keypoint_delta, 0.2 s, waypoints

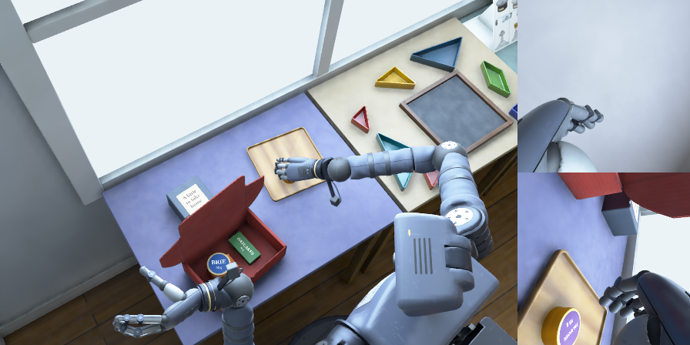R 154 1523 866, -13 77 63, -98 1 -22, 64, tips 15 7 124, 21 86 125, 4 86 126, -13 87 122, -27 89 109. L -223 1057 305, -94 -17 31, 27 22 94, 96, tips 15 12 123, 21 -106 124, 4 -106 125, -13 -107 122, -28 -104 102. Base. Camera 1603, 2 87 49, 100 -3 0

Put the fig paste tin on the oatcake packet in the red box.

R498517504499500499499499498t500500500i500500500m500500500r500500500l500501500 L500500500 B500500500
